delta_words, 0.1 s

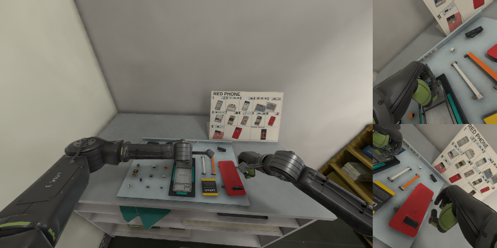R 242 486 304, -1 100 1, -7 -1 100, 5, tips 17 33 106, 18 61 108, 6 44 75, -10 40 66, -21 39 60. L 10 537 395, 2 100 1, -5 2 -100, 0, tips 17 -40 103, 20 -50 105, 7 -45 63, -10 -43 56, -22 -42 51. Base. Camera 558, 0 61 80, 100 0 0

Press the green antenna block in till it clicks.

R right 1 down 2 away 4 tipaway 0 open 1t500500500i500500500m500500500l500500500 L left 1 up 2 near 1 tipnear 1 tipleft 1 open 1t502488495i501510495m500500500r500500501l501501500 B500500500
